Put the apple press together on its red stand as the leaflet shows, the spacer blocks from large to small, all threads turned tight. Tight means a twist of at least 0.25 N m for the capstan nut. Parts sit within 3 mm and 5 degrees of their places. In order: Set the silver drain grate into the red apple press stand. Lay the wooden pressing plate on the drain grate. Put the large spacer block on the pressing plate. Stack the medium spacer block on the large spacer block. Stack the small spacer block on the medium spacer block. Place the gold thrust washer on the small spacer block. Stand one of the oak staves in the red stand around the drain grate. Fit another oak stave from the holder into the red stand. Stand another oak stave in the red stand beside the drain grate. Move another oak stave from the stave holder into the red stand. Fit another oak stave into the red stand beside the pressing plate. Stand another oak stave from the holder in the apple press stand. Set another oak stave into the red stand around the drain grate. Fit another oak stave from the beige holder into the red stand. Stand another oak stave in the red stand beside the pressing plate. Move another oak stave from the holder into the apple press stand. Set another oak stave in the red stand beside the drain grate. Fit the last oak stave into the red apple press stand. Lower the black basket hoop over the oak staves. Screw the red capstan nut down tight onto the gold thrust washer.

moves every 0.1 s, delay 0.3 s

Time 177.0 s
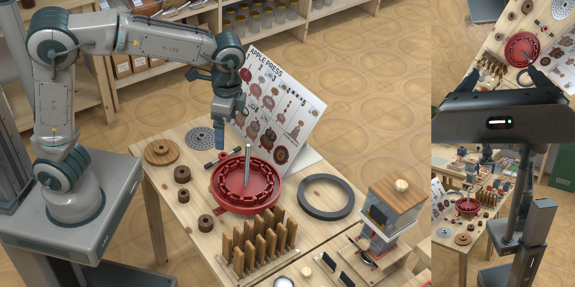C544 R505692459500600500526500597110e420615446

R497511522500500500460
R495521534500499502460
R494529542501499503486
R494535546502498505500
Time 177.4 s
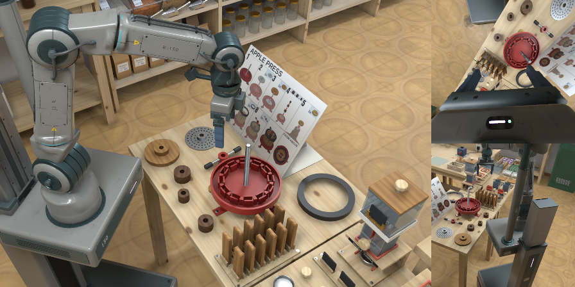C544 R505693462500600500526500597087e420615446

R494536547502497508500
R494538546503495511500
R494538546503494512500
R493539546503495513500
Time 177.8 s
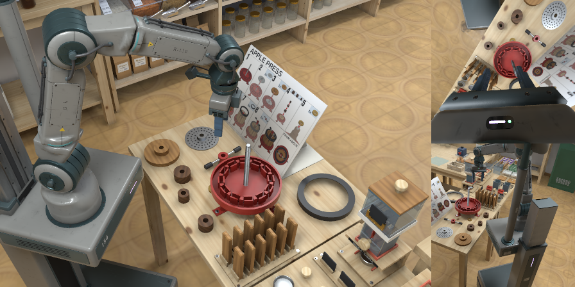C544 R502707482492600501523501597058e431618448

R493538546503495513500
R494539546503495513500
R494539545503494513500
R494540545502494513500
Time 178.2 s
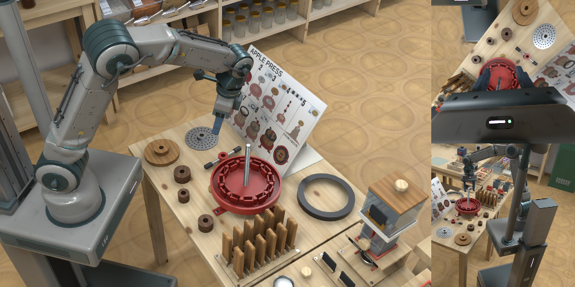C544 R499721498476597503516501599058e446625450

R494540545502495513500
R494540545502495513500
R494539544501495513500
R494540544501495512500
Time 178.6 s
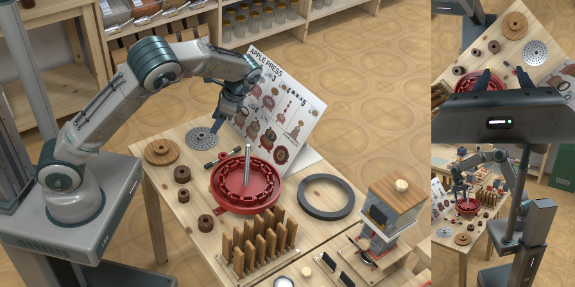C544 R497738517458591503508501600058e465639459

R494540545501495512500
R494540544501496510500
R494541542500497507500
R494538536500498504500
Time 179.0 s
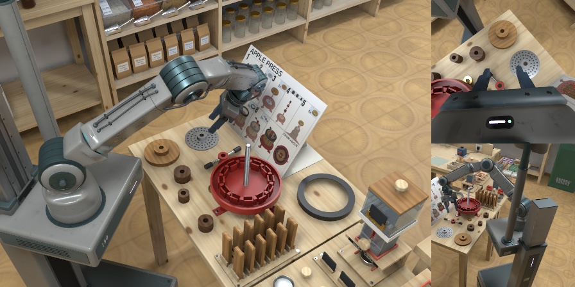C544 R494755536441581500500500600058e479661474

R496534528501499502500
R498527517501500501500
R499521508
R500511503
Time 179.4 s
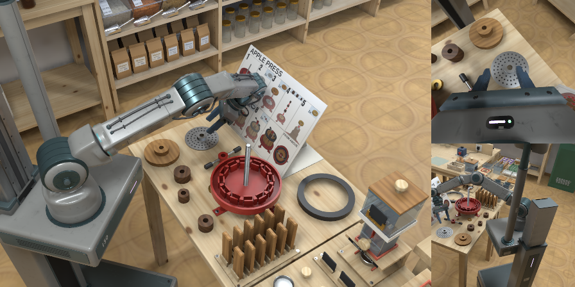C544 R491773554433575497496500600058e483689492

hold
hold
R500500499
R499501499
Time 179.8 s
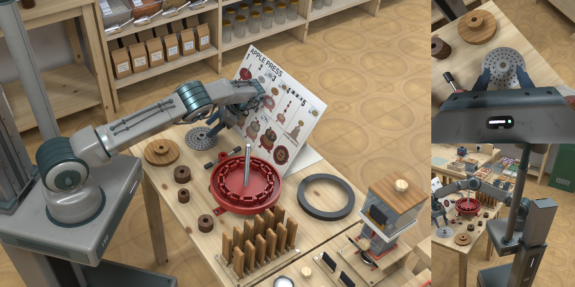C544 R491778556433574497496500600058e482695495

R494506499
R489511499e503502496
R487514499e503503496
R488513499e501501499
R489511500e500500501
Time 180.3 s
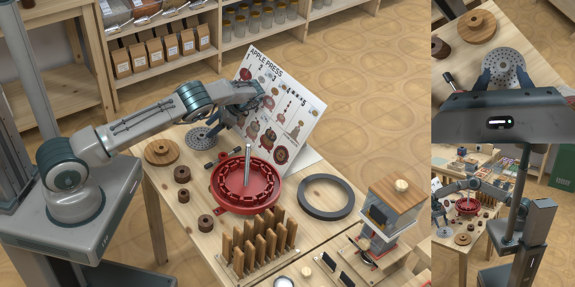C544 R490779556433574498496500600058e482694495

R491508500
R496505500
hold
R500500500
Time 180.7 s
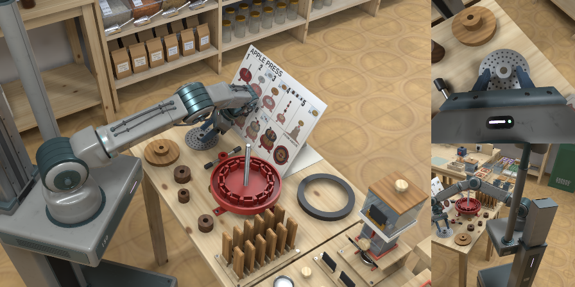C544 R484785555433574497496500600058e483695494

hold
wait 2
R500499500500500500460
R500499500500500500460
R500500500500500500460
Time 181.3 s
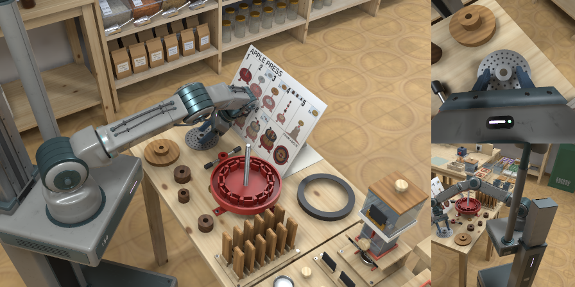C544 R484786555433574498496500600058e483695494

R500500500500500500490
R500494500500500500490
R500483500500500500490
R501467497500499500500
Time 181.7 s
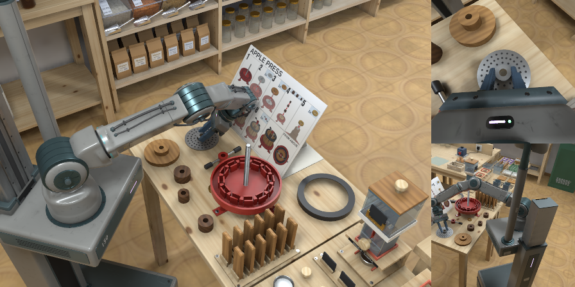C544 R484786555433574497496500600034e483695494

R503451493500496500500
R506444487500490500500
R511444479500484500500
R514448471500477501500
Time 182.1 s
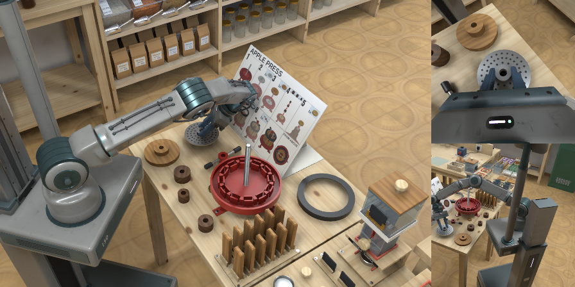C544 R484774554433575496494500600035e482687492

R518452465500471501500
R520456461499468500500
R521459459499467500500
R522461457500467500500e494478490
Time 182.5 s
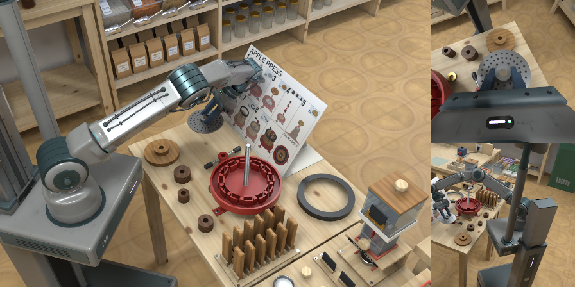C544 R489755545436575480469499595035e480678490

R523463455500466500500e495475484
R524465453500466500500e493471481
R524466453499466500500
R525468452499467500500
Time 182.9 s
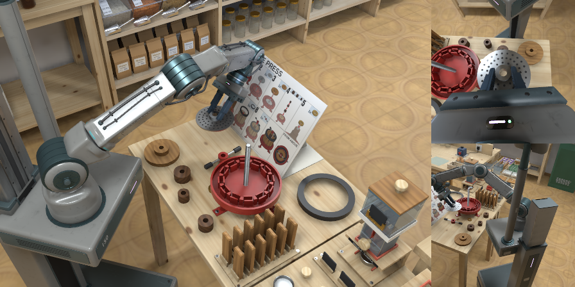C544 R498738529453575454430500571035e478669488

R525470451499467500500
R526473450500470500490
R526475449500475500490
R525484452500482500490
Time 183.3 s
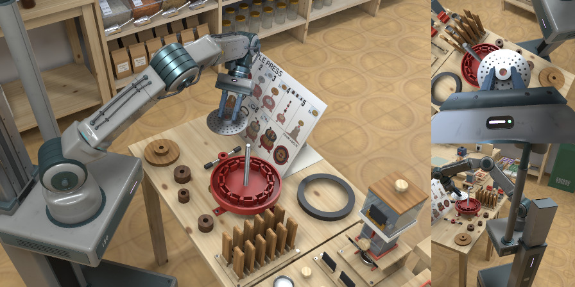C544 R510724507483575436403500525033e472652476

R522496458499489500500
R516507470499495500500
R509514484
R503514495
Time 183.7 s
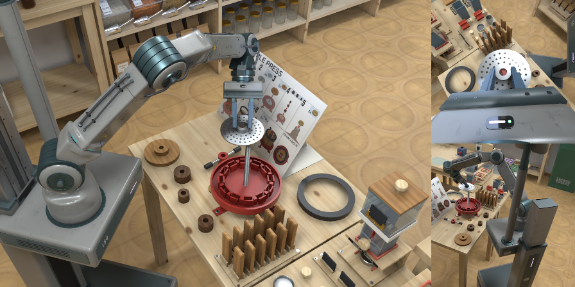C544 R520717487501575433400500497033e467642463

hold
R500501500
hold
hold
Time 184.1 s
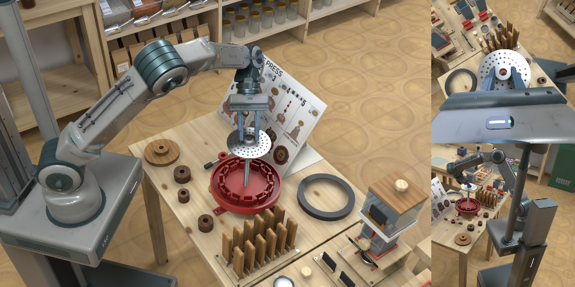C544 R523722483502574433400500496033e469643461

hold
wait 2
R500502501
R500506502e505504499
R500508501
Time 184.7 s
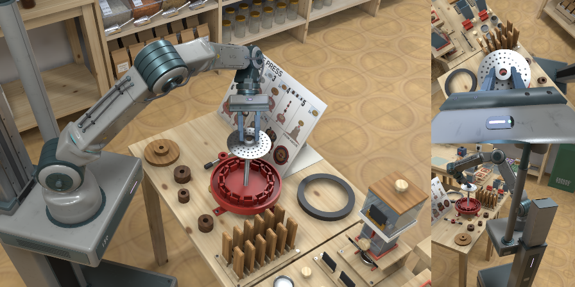C544 R523722483502574433400500496033e469643461

R500509500
R500509500
R500512500
R500516500
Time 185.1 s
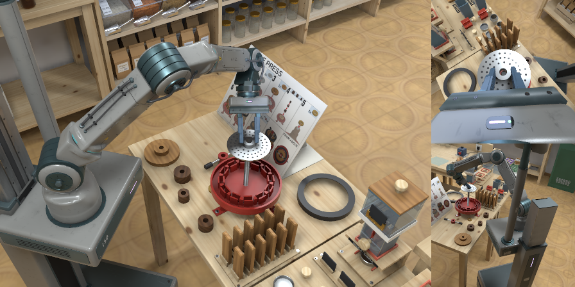C544 R523725483502574433400500496033e470645461

R500520500
R500526500
R500531500
R500535500
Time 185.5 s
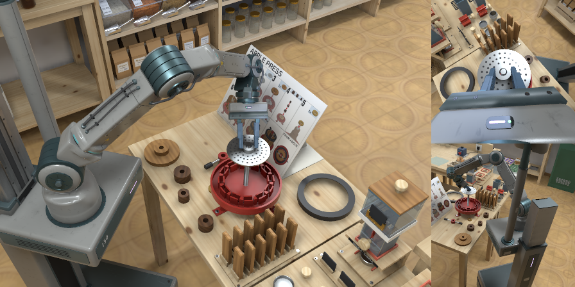C544 R523731483502574433400500496033e472646461

R500536500
R500537500e514521503
R501537500
R501535500
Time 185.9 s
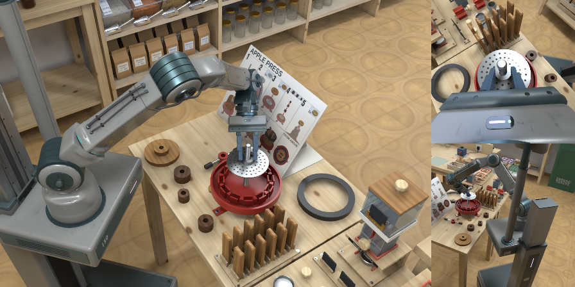C544 R523744483502574433400500496033e476652463

R501532500
R501526500
R501519500
R501512500
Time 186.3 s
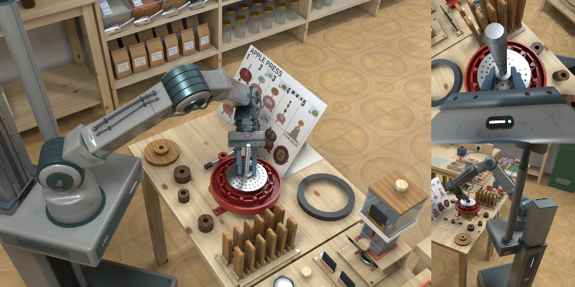C544 R523760483502574433400500496033e481661465

R501508500
R501504500
hold
hold
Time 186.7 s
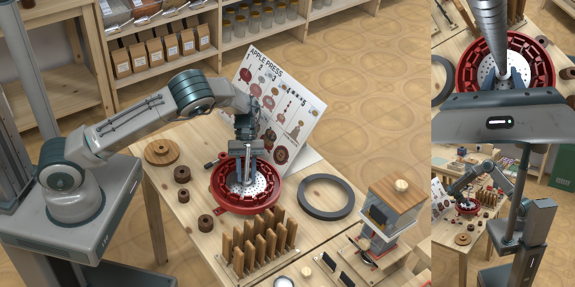C544 R523768483502574433400499496033e484667467

R500499500 B500500500
hold
hold
hold
R500500500500500500540
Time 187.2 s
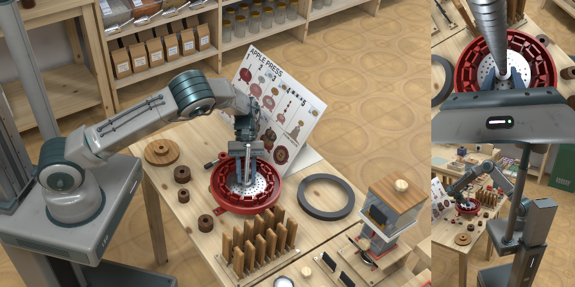C544 R523768483502574433400500496033e484667467

R500500500500500500540
R500500500500500500536
hold
R500497502
R500490508
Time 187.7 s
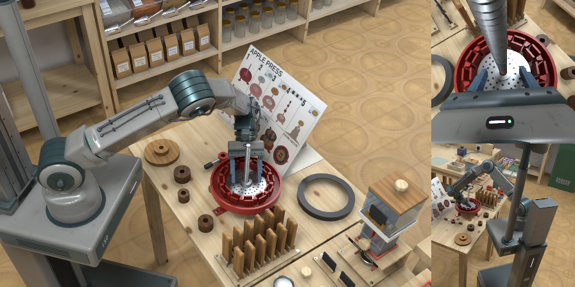C544 R523768483502574433400500496074e484667467

R499480514
R497467518
R491459520
R481458526
